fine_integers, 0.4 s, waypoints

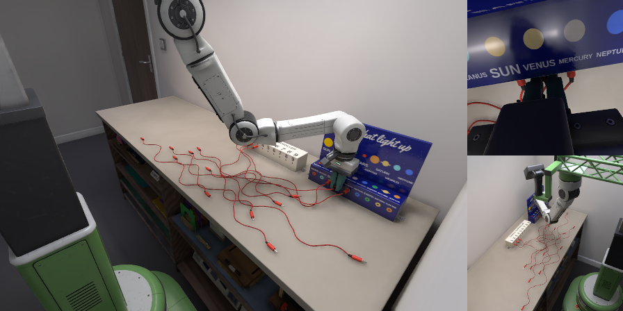R 716 -338 49, 6 -1 -100, 0 -100 1, 10. Base. Camera -31 -629 576, 57 66 -50, 76 -65 0
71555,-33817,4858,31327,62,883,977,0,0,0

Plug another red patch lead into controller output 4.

71365,-33832,4814,31406,59,820,2478,0,0,0
